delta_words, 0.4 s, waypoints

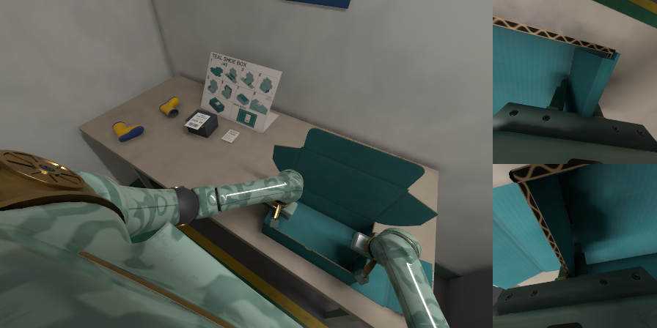R 360 650 189, 16 95 26, -85 0 52, 3. L 89 657 321, -13 99 8, -83 -16 53, 29. Base. Head 35 50. Camera 1457, 0 76 65, 100 0 0

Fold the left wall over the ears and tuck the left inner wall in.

R up 4 near 5 tipaway 0 open 17 L right 3 down 9 near 3 tipnear 3 tipright 3 close 1 B500500500
